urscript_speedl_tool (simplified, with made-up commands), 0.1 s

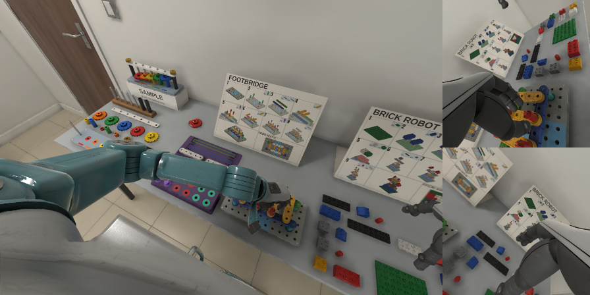R 413 416 104, 0 100 0, 43 0 90, 96, tips 15 -12 123, 21 106 124, 4 106 125. L 157 544 219, 7 100 2, -94 7 -32, 27, tips 15 -26 124, 24 -68 125, 6 -68 125. Base. Camera 669, 0 77 64, 100 0 0

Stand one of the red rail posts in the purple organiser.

right: speedl(in_tool([0.000, 0.000, 0.000, 0.00, 0.00, 0.00]), a=5)
right: rq_move(0)
right: set_thumb([0.000, 0.000, 0.000])
right: set_index([0.000, 0.000, 0.000])
right: set_middle([0.000, 0.000, 0.000])
left: speedl(in_tool([0.010, -0.001, 0.088, 0.00, 0.00, 0.00]), a=5)
left: rq_move(182)
left: set_thumb([0.000, 0.000, 0.000])
left: set_index([0.000, 0.000, 0.000])
left: set_middle([0.000, 0.000, 0.000])
set_base([0.000, 0.000, 0.00])
